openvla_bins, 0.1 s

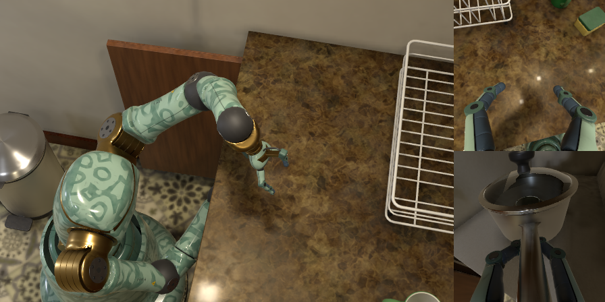R 134 111 1844, 88 -5 48, 27 87 -40, 0, tips 0 -4 95, 0 0 95. L 104 52 1367, 52 59 62, -44 81 -39, 56, tips 0 34 96, 0 -33 97. Camera 2308, -1 -44 -90

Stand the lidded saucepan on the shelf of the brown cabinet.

134 130 130 128 131 135 0 128 128 128 128 128 128 128 128 128 128 128 128 172 128 128 128 128 128 128
